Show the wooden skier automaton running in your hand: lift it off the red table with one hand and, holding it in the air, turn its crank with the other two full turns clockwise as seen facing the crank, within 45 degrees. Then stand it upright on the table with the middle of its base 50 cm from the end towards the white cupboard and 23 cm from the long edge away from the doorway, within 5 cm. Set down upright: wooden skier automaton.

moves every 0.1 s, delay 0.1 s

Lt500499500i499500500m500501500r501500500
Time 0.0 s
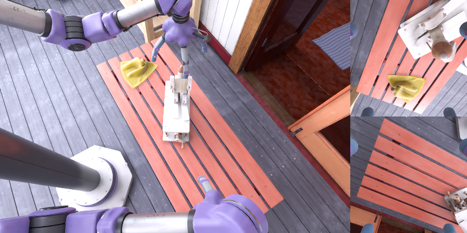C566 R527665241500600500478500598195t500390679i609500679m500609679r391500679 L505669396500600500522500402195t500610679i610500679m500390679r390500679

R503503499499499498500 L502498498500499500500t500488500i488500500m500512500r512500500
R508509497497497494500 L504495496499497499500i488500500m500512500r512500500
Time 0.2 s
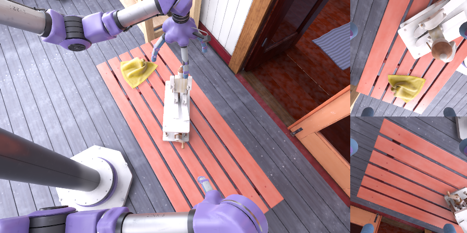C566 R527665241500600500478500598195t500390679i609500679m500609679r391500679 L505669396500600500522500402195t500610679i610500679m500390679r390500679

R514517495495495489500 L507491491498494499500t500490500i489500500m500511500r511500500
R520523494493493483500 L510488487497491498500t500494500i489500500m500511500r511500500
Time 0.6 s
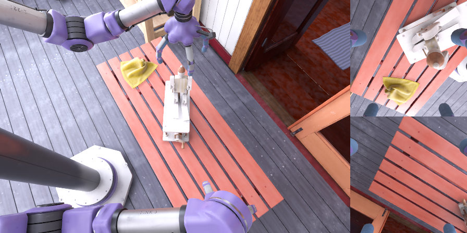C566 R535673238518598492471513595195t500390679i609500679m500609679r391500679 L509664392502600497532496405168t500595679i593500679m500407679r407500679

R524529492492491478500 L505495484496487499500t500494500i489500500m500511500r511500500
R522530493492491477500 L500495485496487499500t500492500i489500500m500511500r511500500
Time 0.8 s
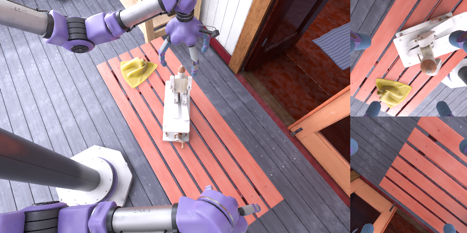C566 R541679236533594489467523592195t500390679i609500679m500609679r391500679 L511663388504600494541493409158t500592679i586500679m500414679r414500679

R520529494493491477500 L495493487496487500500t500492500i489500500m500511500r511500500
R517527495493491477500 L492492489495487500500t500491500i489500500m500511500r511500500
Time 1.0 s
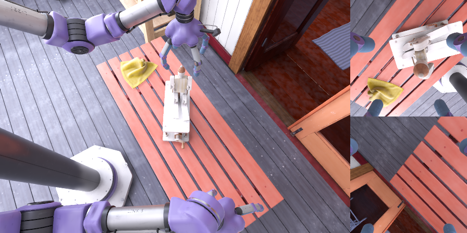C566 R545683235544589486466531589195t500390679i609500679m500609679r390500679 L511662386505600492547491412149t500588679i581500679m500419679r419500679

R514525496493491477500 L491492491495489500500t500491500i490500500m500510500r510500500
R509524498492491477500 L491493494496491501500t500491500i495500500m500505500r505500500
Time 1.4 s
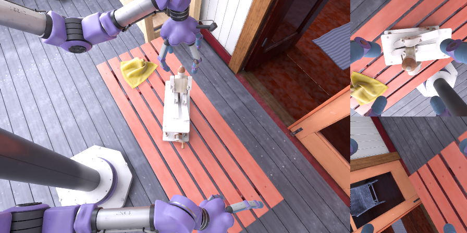C566 R552695234574566486468553579195t500390679i609500679m500609679r390500679 L507658381506599487563486423125t500575679i569500679m500431679r431500679

R496517507493489477500 L496497498498497501500t500498499i492500499m500508499r508500499
R493514508493489480500 L498498498499498500500t500497500i499500500m500501500r501500500
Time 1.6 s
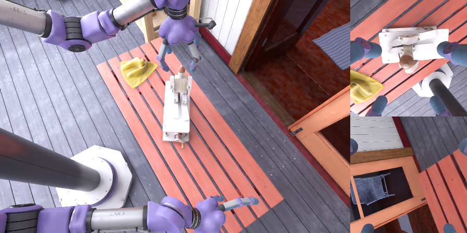C566 R553698235584553488472562574195t500390679i609500679m500609679r390500679 L506657381506599485565485426118t500570679i568500679m500432679r432500679

R492509508495490484500 L499499499499499500500t500492499i489500499m500511499r511500499
R491506506497491487500 Lt500497500i503500500m500497500r497500500
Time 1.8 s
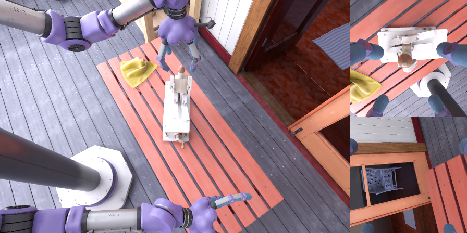C566 R551700237591540493475569568195t500390679i609500679m500609679r390500679 L505657380506599484566484427114t500569679i565500679m500435679r435500679

R491505505497491488500
R491504505497490489500
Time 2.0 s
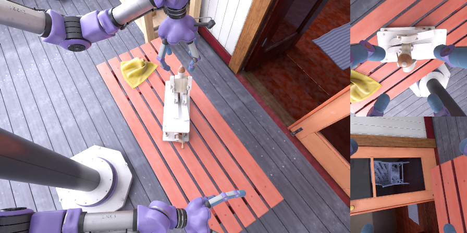C566 R550701238594534497477571566195t500390679i609500679m500609679r390500679 L505657380506598484566484427106t500565678i561500678m500439678r439500678

R487502508496485488500
R483501509496481487500
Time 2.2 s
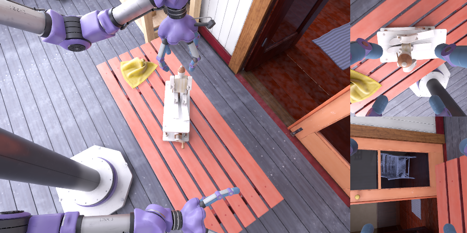C566 R548701239596526503478575562195t500390679i609500679m500609679r390500679 L505657380506598484566484427113t500567679i566500679m500434679r434500679

R482499507496482489500
R486497505497485491500
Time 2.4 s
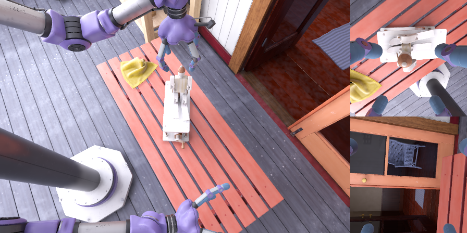C566 R545701242597517515477579557195t500390679i609500679m500609679r390500679 L505657380506598484566484427114t500567679i567500679m500433679r433500679

R490497504499489495500
R495498503500493497500
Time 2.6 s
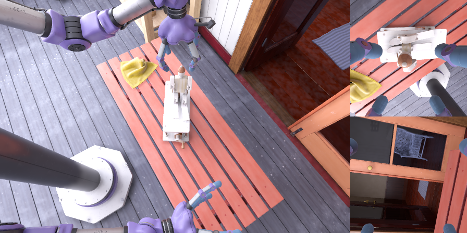C566 R541700244596511527476582552195t500390679i609500679m500609679r390500679 L505657380506598484566484427114t500567679i567500679m500433679r433500679

R498499502
hold
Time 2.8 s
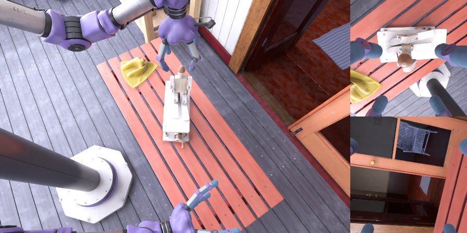C566 R540700244595510530475582551195t500390679i609500679m500609679r390500679 L505657380506598484566484427114t500567679i567500679m500433679r433500679

hold
L500502500t500499500i499500500m500501500r501500500
L501508500t500488500i488500500m500512500r512500500
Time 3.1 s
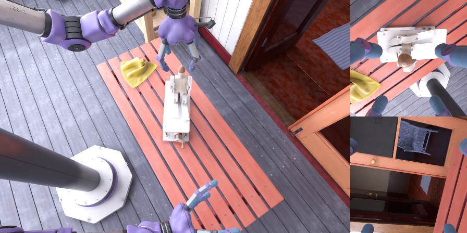C566 R540700244595509531475583551195t500390679i609500679m500609679r390500679 L505657380506598484566484427114t500567679i567500679m500433679r433500679

L501517499
L502529498t500488500i488500500m500512500r512500500
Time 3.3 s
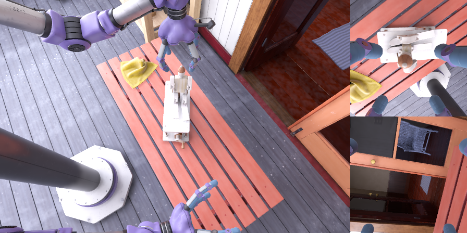C566 R540700244595509531476583551195t500390679i609500679m500609679r390500679 L505658380506599484566484427109t500564679i565500679m500435679r435500679

L503538496500499500500t500488500i488500500m500512500r512500500
L502540495t500488500i488500500m500512500r512500500
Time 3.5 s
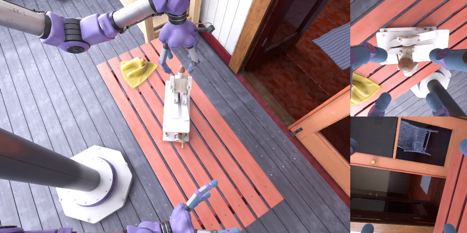C566 R540700244595509531476583551195t500390679i609500679m500609679r390500679 L506664380506599484566484427092t500555679i556500679m500444679r444500679

L502536495t500488500i488500500m500512500r512500500
L502529496t500488500i488500500m500512500r512500500
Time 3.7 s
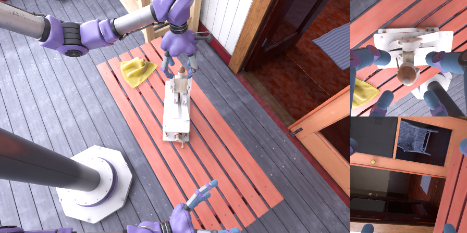C566 R540700244595509531476583551195t500390679i609500679m500609679r390500679 L506673379505599484567484427077t500547679i549500679m500451679r451500679

L501523496t500488500i488500500m500512500r512500500
L501515497t500488500i488500500m500512500r512500500
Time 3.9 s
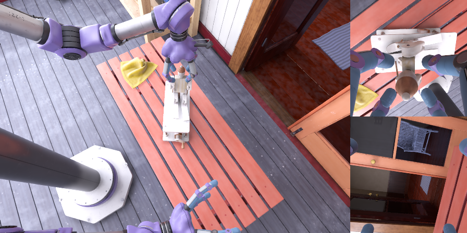C566 R540700244595509531476583551195t500390679i609500679m500609679r390500679 L507680378505599484567484427063t500540679i542500679m500458679r458500679

L501509499t500488500i488500500m500512500r512500500
L500504500t500488500i488500500m500512500r512500500
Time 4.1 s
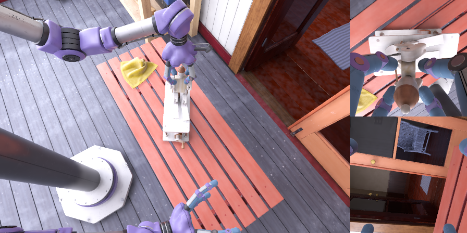C566 R540700244595509531476583551195t500390679i609500679m500609679r390500679 L507683377506599484567484427048t500532679i535500679m500465679r465500679

Lt500490500i487500500m500513500r513500500
Lt500498499i496500499m500504499r502500499
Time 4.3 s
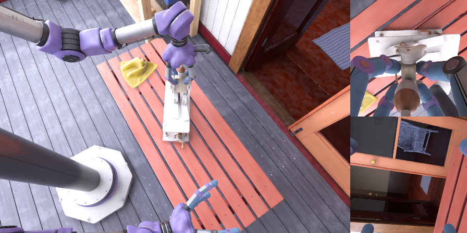C566 R540700244595509531476583551195t500390679i609500679m500609679r390500679 L507684377506598484567484427035t500526680i529500679m500472679r471500679

L500501501t500492495i490501494m499509494r509499494
Lt500485490i481502487m498518488r518498488
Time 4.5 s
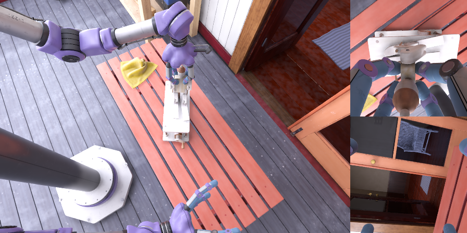C566 R540700244595509531476583551195t500390679i609500679m500609679r390500679 L507684377506598484567484427031t500525681i526499681m501474681r474501681

Lt500480488i476503484m498523485r524498485
Li478505487r521497488
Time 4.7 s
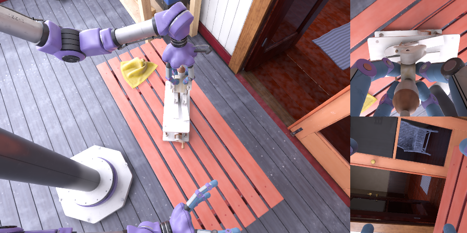C566 R540700244595509531476583551195t500390679i609500679m500609679r390500679 L507684377506598484567484427029t500524679i524497678m502476678r476502678

Lt500483490i480508488m495520488r517494490
Lt500484491i480510488m493519489r515492492
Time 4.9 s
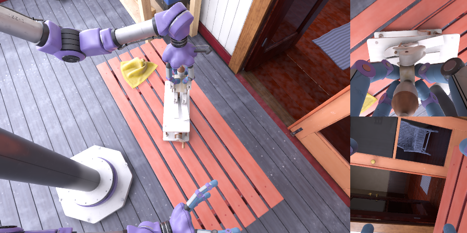C566 R540700244595509531475583551195t500390679i609500679m500609679r390500679 L507685377506598484567484427025t500523678i523495677m504478676r480504675

hold
L500497499t500489494i487512493m492512494r508491496
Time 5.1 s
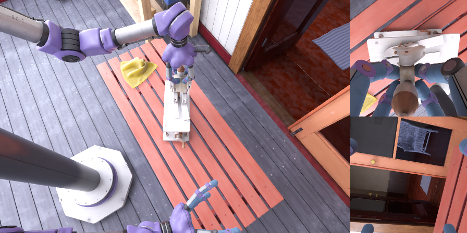C566 R540700245595509531475583551195t500390679i609500679m500609679r390500679 L507685377506599484567484427025t500522678i523495677m504478676r480504675

L500496499i487513493r507490496
hold
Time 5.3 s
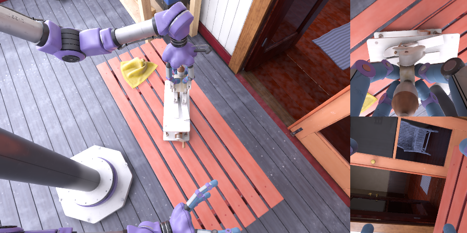C566 R540700245595509531475583551195t500390679i609500679m500609679r390500679 L507685377506599484567484427025t500523678i523495677m504477676r480504675

Li487514493r508489496
hold
hold
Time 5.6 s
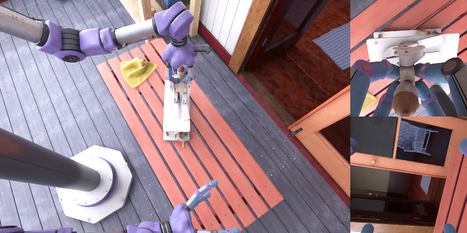C566 R540700244595509531476583551195t500390679i609500679m500609679r390500679 L507684377506599484567484427026t500523678i523496677m503477677r479504676

R498499501499497500500 L500495500t501486492i483516490m491516491r512488494
R496498502499495499500 L500490500499501500500t501484491i480517488m490519489r514487492
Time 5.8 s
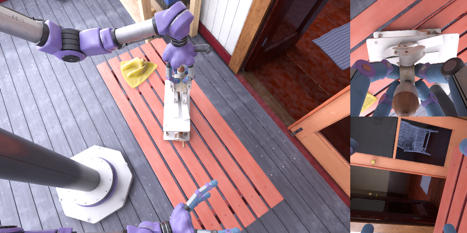C566 R540700244595509531476583551195t500390679i609500679m500609679r390500679 L507684377506599484567484427026t500523678i523496677m504477677r479504676

R493496502499492497500 L501481499499503500500t501483490i479517487m490520488r516487491
R490495503498490496500 L502474497498504500500t501483490r516486491
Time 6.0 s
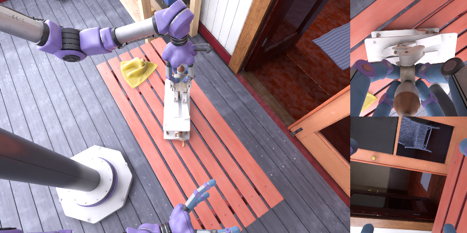C566 R539699245593508535474583549195t500390679i609500679m500609679r390500679 L507682377506598483566484427026t500523678i523496677m503477677r479504676

R488493504498488496500 L505468491497506500500t501483491i480517488m490519489
R487492506498486495500 L509463484496507501500t501483490r517485490
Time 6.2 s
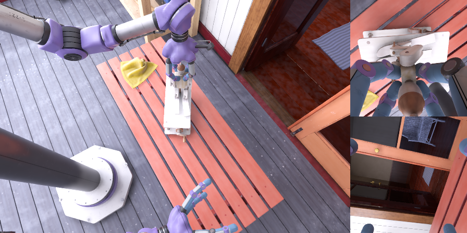C566 R536698246590506542473585545195t500390679i609500679m500609679r390500679 L508677376505598482564483425026t500524678i523496676m503478676r478504677

R486492506498486495500 L514466475495509502500
R486492506498486496500 L518474468494510502500t501482489m488519489r518484488
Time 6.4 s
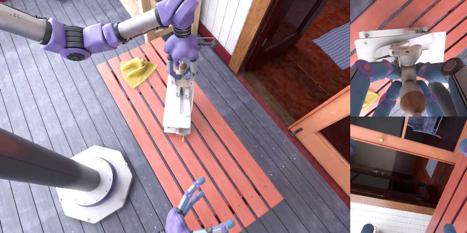C566 R534697247587505549472586542195t500390679i609500679m500609679r390500679 L509671373504598481561482422027t500524679i523496676m503478676r478504677

R486491507498485497500 L519480464493510502500
R486490507498485496500 L520481463493509502500
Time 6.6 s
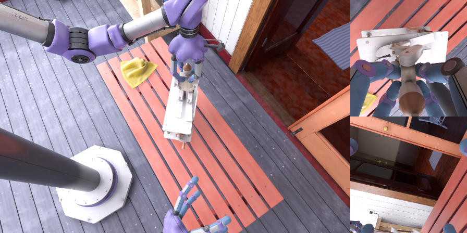C566 R530694250580503559470588537195t500390679i609500679m500609679r390500679 L514665365501597476553480418026t500523678i523496676m503478676r478503677

R486490508498485496500 L520482463493509501500
R485489510498485496500 L520482463493509501500
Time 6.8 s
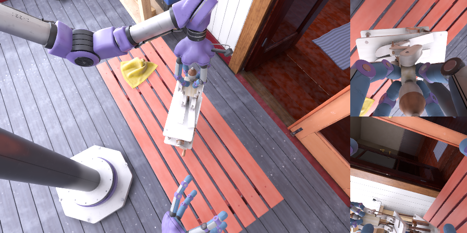C566 R527692251574502568469589532195t500390679i609500679m500609679r390500679 L518662357498596473548477415026t500524678i523496676m503478676r478503677

R485489511498485497500 L518483466494509501500t501482489i481518488m486519489
R486490512499485497500 L516484470495508501500t501482489r518484488
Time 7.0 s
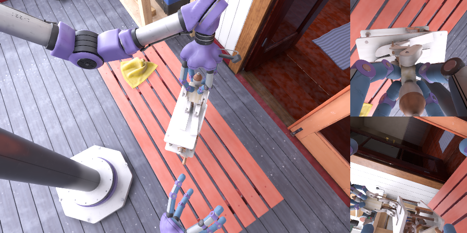C566 R523690254566501575468591527195t500390679i609500679m500609679r390500679 L522659349495595469542474413026t500523678i523496676m503478677r478503677

R488491512499487497500 L513487475495506501500t501482489
R490493511499490498500 L511489481496505501500t501482489m485519489
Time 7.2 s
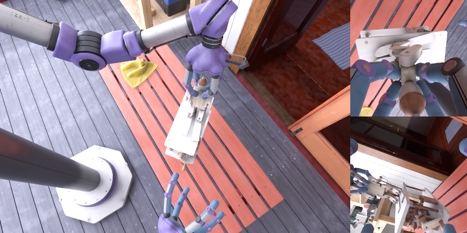C566 R520688257558501581467592523195t500390679i609500679m500609679r390500679 L525656342493594467537472411026t500523678i523496676m503477676r478503677

R493495508500493499500 L507491487496503501500t501482489
R496496505500496499500 L504493492497502501500t502482489i481518489
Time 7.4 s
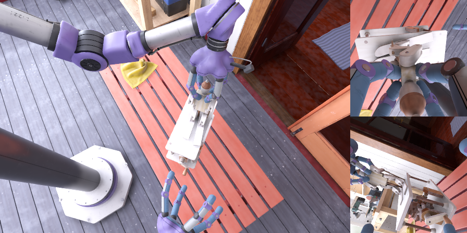C566 R518687259553501585467592520195t500390679i609500679m500609679r390500679 L527654339492594466534471411026t500523678i523496676m503477677r478503677

R498498502 Lt502482489m484519489
R499499501500499500500 Lt502482489r519484488
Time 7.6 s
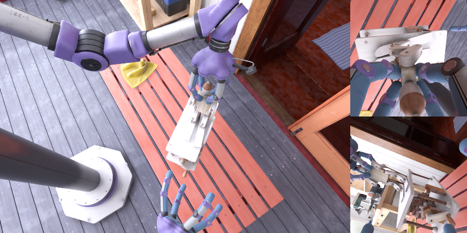C566 R517686260551500586467592519195t500390679i609500679m500609679r390500679 L528654337491593466533470410026t500523678i523496676m503477677r478503677

R500500500 L500497500t502482489
R500500500 L500497500497500501500t502481489
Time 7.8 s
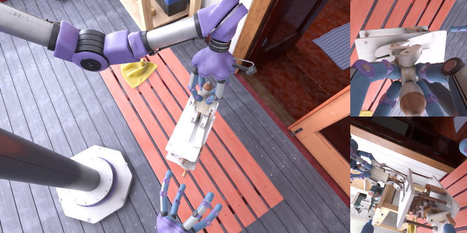C566 R517686260551500586467592519195t500390679i609500679m500609679r390500679 L528654337491594466533471410026t500523678i523496676m503477677r478503677

L500497500t502481489
Lt502481489
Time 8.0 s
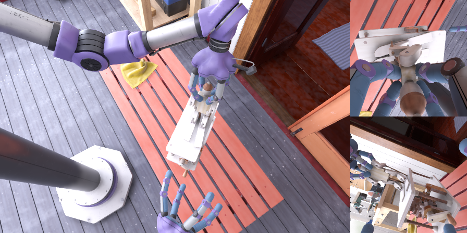C566 R517686260551500586467592519195t500390679i609500679m500609679r390500679 L528654337491593465533470411026t500523678i523496676m503477677r478503677

R501500501 Lt502481489
R504499506 Lt502481489
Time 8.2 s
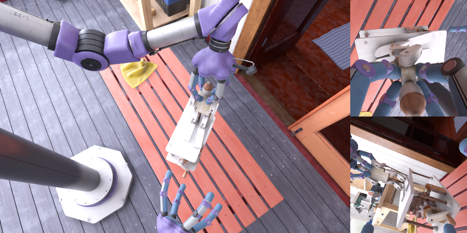C566 R517686260551500586467592519195t500390679i609500679m500609679r390500679 L528654337491593465533470411026t500523678i523496676m503477677r478503677

R508499512 Lt502481489
R511502518 L500497500498500502500t502481488
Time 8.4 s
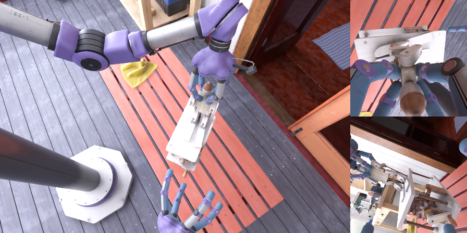C566 R518686261551500586467592519195t500390679i609500679m500609679r390500679 L528654337491593465533470411026t500523678i523496676m503477677r478503677

R512506522 Lt502481488
R509511521 Lt502481488
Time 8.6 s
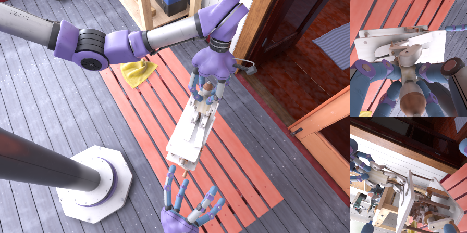C566 R520686264551500586467592519195t500390679i609500679m500609679r390500679 L528654337491593465533470411026t500523678i523496676m503477677r478503677

R505516516 Lt502481488
R497521511 Lt502481488
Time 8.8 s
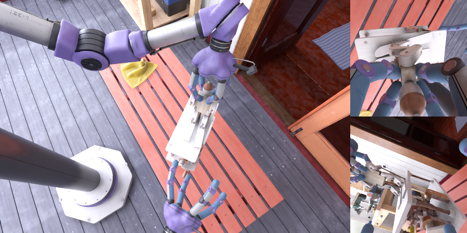C566 R523690270550500586467592519195t500390679i609500679m500609679r390500679 L528654337490593465534470411026t500523678i523495676m503477677r478503677

R489523509 Lt502481488
R479521510 Lt502481488
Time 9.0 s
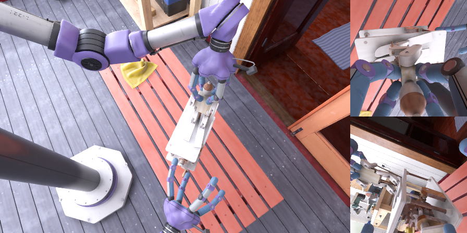C566 R522693272550500586467592519195t500390679i609500679m500609679r390500679 L528654337490593465534470411026t500523678i523496676m503477677r478503677

R472516512 Lt502481488
R468505514 Lt502481488
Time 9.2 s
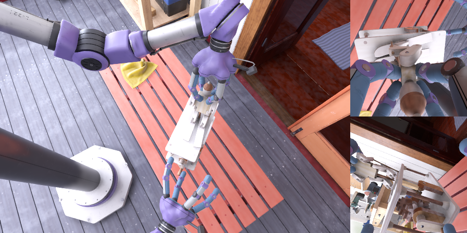C566 R517698275551500586467592519195t500390679i609500679m500609679r390500679 L528654337490593465533470411026t500523678i523496676m503477677r478503677

R468494514 Lt502481488r519484487
R472482512 Lt502480488
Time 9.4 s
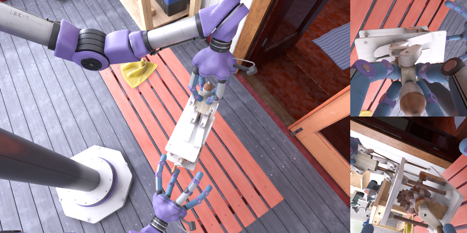C566 R510699278551501586467592519195t500390679i609500679m500609679r390500679 L528654337490593465533470411026t500523678i523496676m503477677r478503677

R477474510 Lt502480488
R487467507 Lt502480488
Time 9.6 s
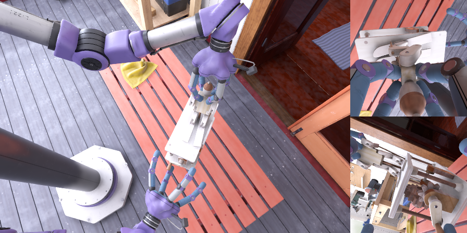C566 R504694280551501586467592519195t500390679i609500679m500610679r390500679 L528654337490593465533470411026t500523678i523496676m503477677r478503677

R496464503 Lt502480488
R508465497 Lt502480488
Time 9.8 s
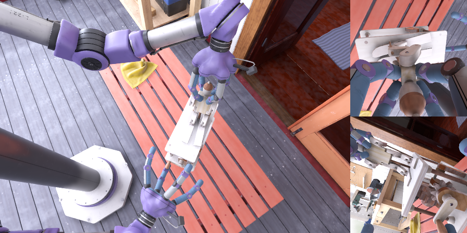C566 R502687281551501586467592519195t500390679i609500679m500610679r390500679 L528654337490593465533470411026t500523678i523496676m503477677r478503677

R517469493 Lt502480488
R525477489 Lt502480488
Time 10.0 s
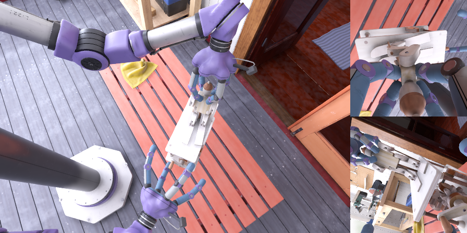C566 R504680280551501586466592519195t500390679i609500679m500610679r390500679 L528654337490593465534470411026t500523678i523495676m503477677r478503677

R530485487 Lt502481488i481518489
R532498486 Lt502481488
